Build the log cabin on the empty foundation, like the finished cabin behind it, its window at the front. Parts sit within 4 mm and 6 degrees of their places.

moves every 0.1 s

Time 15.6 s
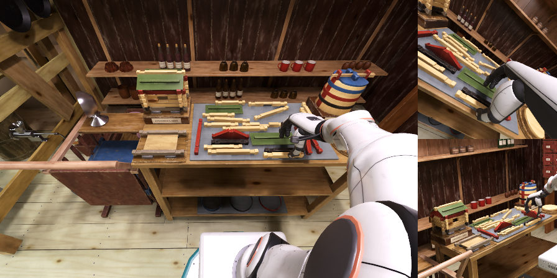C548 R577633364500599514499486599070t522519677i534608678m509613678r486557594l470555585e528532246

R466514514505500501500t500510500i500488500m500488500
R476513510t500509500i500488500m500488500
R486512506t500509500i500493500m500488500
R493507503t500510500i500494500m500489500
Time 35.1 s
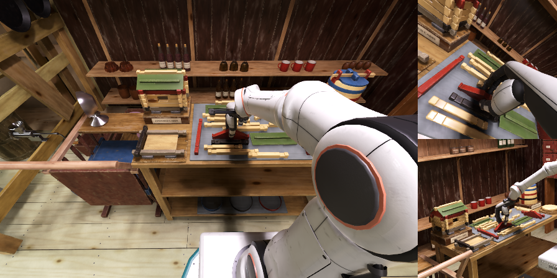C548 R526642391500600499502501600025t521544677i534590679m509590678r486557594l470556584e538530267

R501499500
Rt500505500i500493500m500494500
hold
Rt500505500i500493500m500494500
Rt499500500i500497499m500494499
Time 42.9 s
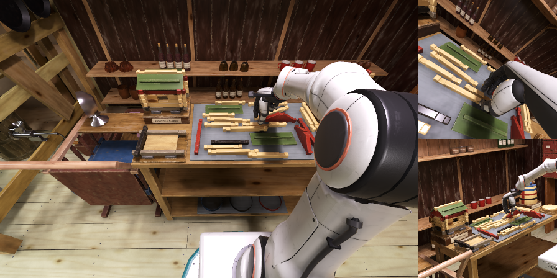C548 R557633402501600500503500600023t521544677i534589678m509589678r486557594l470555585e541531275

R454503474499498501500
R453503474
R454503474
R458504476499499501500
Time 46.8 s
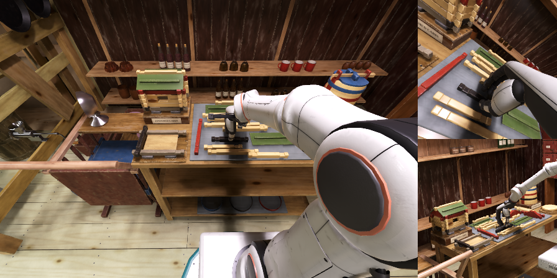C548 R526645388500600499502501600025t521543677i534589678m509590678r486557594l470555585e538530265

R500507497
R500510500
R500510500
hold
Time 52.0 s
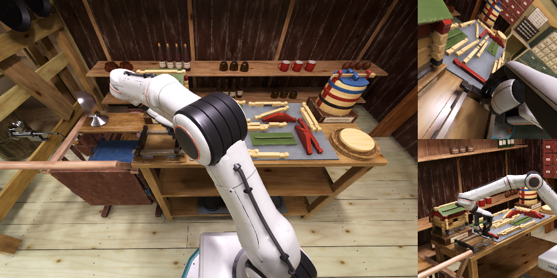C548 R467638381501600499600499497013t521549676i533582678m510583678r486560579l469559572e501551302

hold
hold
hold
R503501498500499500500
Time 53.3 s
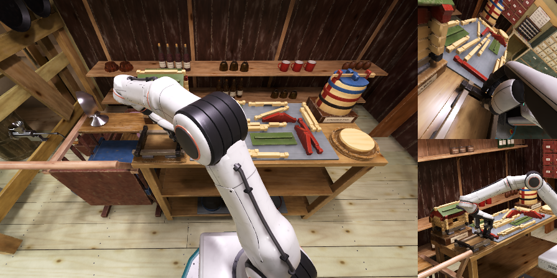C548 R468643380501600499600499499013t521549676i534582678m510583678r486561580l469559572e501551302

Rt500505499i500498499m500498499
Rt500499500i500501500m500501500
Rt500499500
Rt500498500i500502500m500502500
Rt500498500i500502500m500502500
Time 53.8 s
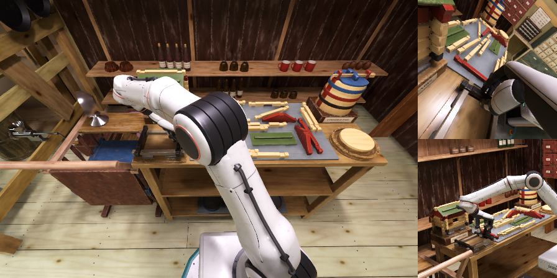C548 R468643380501600499600499499018t521546677i534585678m510585678r486561580l469559572e501550302

Rt500495500i500507500m500506500r500499502l500499502
Rr500496504
Rt500498500i499504500r500498508l501497507
R501496500t500501500i499500500m499500500r500499506l501498505
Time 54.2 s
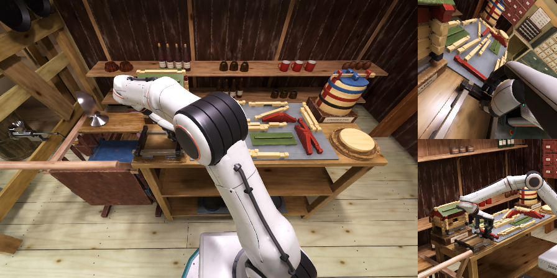C548 R468643380501600499600499499027t521542677i534591678m510591678r486558586l469556577e501550302

R501486499r500500504
R506476501r500500503l501498504
R519473507501498500500r500500503
R533478514501496500500r500500503l501499503
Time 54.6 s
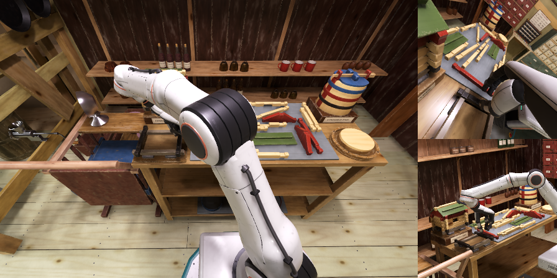C548 R472635382501600499600499501025t521543677i533590678m509590678r486558590l470554582e504548300

R543487519500492500500r500500503l501501502
R547495521500487500500r500500503
R545499520500484500500l500501502
R540499517501482499500
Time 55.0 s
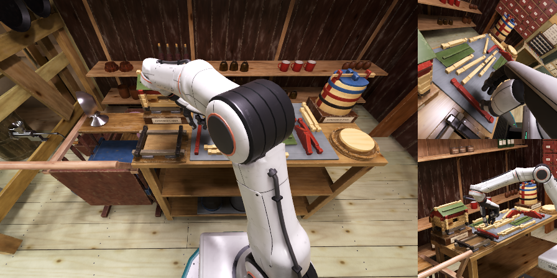C548 R493632392500600498598500522025t521543677i533590678m509590678r486557593l470555584e514542297

R535499515501482499500
R532499513502482500500
R532499513502481500500
R531499513501481499500
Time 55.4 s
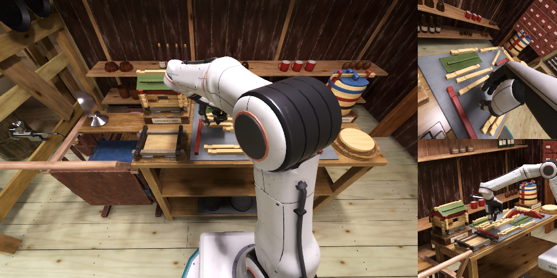C548 R507632398500600499587500549025t521543677i533590678m509590678r486557594l470556585e523537290

R530499513501482499500
R530500513501482500500
R531499513502481500500
R531499513502481500500
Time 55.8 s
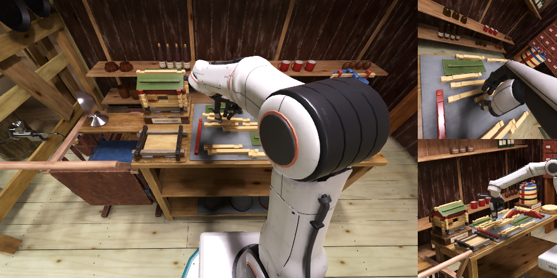C548 R518632403501600499573500569025t521543677i533590678m509590678r486557594l470556585e529534285

R530499513501482500500
R531499514501482500500
R531500513501482500500
R530499513502482500500
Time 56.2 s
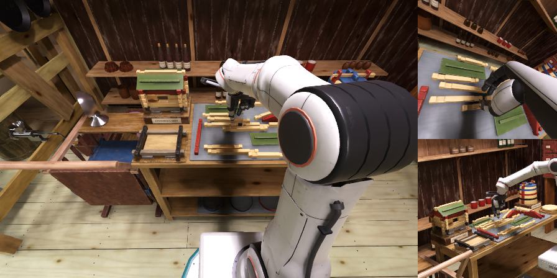C548 R533633410501600499548501588025t521543677i533590678m509590678r486557594l470556585e534533283

R530499513502482501500
R531500513501482501500
R529500513501483500500
R528499512501483500500
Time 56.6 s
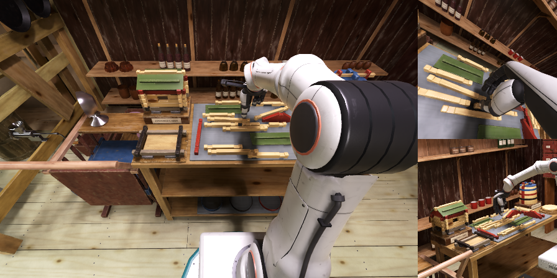C548 R544633415500600499525501597025t521543677i533590678m509590678r486557594l470556585e539534285

R526499511501484500500
R526499511501485500500
R526500512501485500500
R528500512501484501500
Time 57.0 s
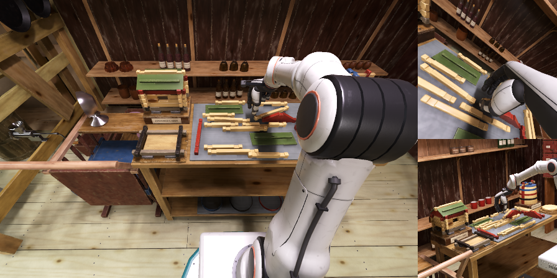C548 R557633421501600500498500600025t521543677i533590678m509590678r486557594l470556585e543536291

R530500513501483501500
R533499515501482501500
R537500517501482500500
R543501519501484500500
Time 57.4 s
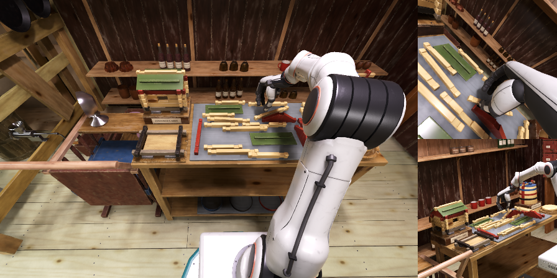C548 R572633428500600500472500596025t521543677i533590678m509590678r486557594l470556585e552541301

R547503520500486500500
R545506520500491501500
R535511516500495501500
R523514509
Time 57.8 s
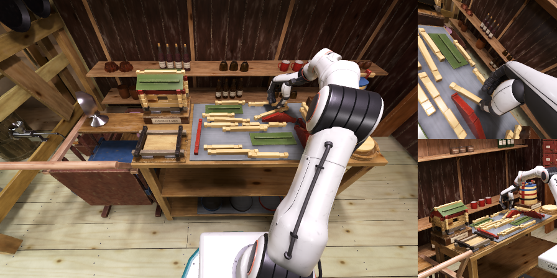C548 R589637436499600499460500591025t521543677i533590678m509590678r486557594l470556585e563554315

R512514504501500499500
R503507501
hold
hold
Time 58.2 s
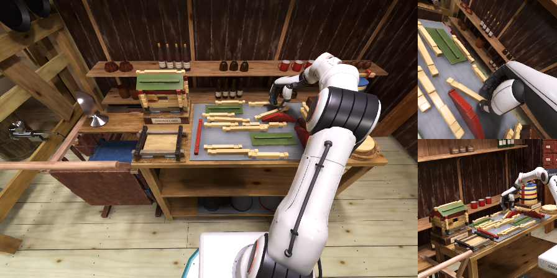C548 R591640437500600500460500592025t521543677i533590678m509590678r486557594l470556585e565556317

hold
R500499499
hold
R499504499
R498511500499500500500
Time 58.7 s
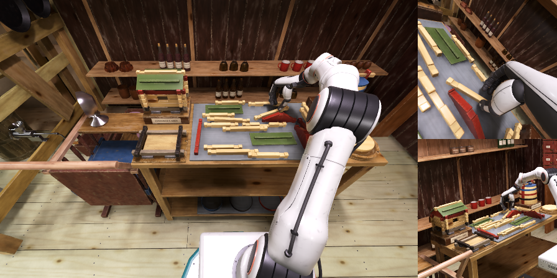C548 R591640437500600500460500592025t521543677i533590678m509590678r486557594l470556585e565556317

R498515500
R499515500
R499513499
R500512499
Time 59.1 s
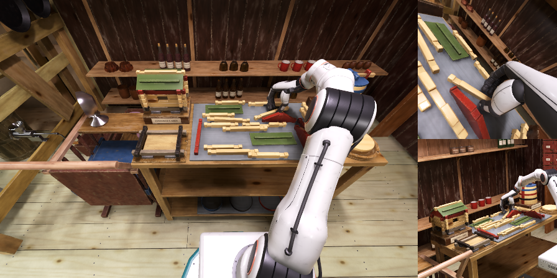C548 R590647437500600499460501592025t521543677i533590678m509590678r486557594l470556585e565558318

R500507499
R500502498
hold
Rt500502500i500498500m500499500
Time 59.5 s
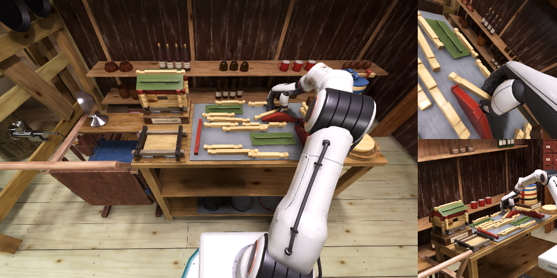C548 R590649436500600499460500592025t521543677i533590678m509590678r486557594l470556585e566558318

Rt500506500i500495500m500495500
Ri500495500
Rt500505500i500494500m500495500
Rt500502500i500494500m500495500
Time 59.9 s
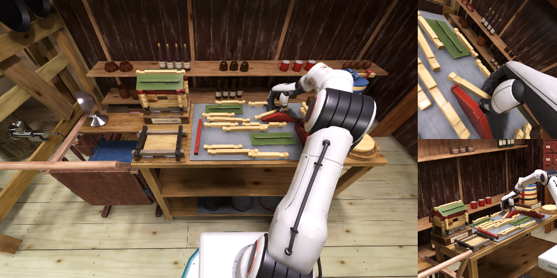C548 R590649436500600499460500592016t521548677i534585678m509585678r486557594l470556585e566558318

Rt500504499i500498499m500499499
Rt501511496i499497498m500497498r500500497l500500498
Rt502519494i499494497m500494497r500500496l501500496
Rt502519494i498491497m500492497r500500496l501501496
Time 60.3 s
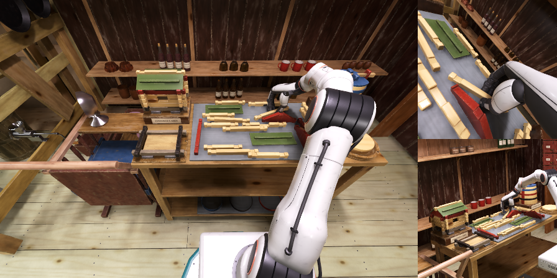C548 R590649436500600499460501592014t521549676i534584678m509585678r486558592l470556583e566558318

Rm500491496r500500496l501501496
R499499500i498490497m499491496r500500496l501501496
Rr500501496
Rr500501496l500501497
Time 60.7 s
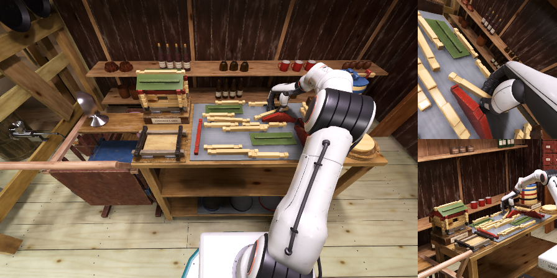C548 R590649437500600499460501592013t521550676i533584678m509584678r486558586l470557578e566558319

R500499499r500501496l500501497
hold
Rr499501497l500501497
R500491499
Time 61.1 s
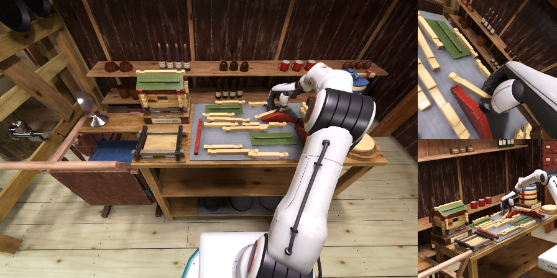C548 R590649437500600499460500592013t521550676i533584678m509584678r486559582l470558574e566558319

R499480499r499502498l500501498
R490471494
R478470488
R465477482r500501499
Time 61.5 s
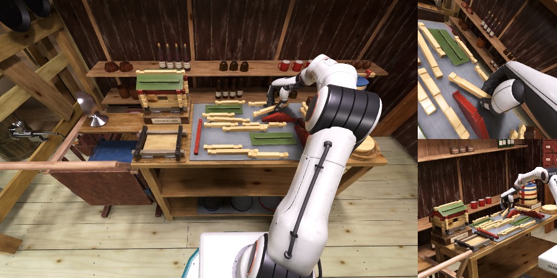C548 R586639434500600500460500592013t521550676i533584678m509584678r486560580l469559572e562553314

R457487477500501500500
R453494475499503500500
R452494475499503500500
R452495474500503500500
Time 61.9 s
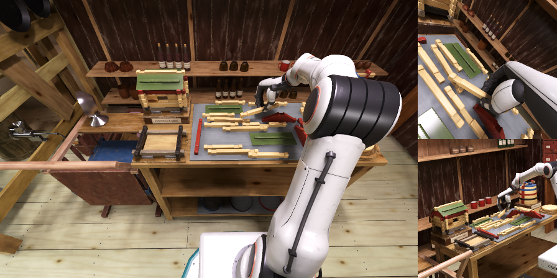C548 R566636425500600500463500593013t521550676i533584678m509584678r486561580l469559572e552542302

R453496474500504500500
R453496475499505500500
R452496475499505501500
R453496475499505501500
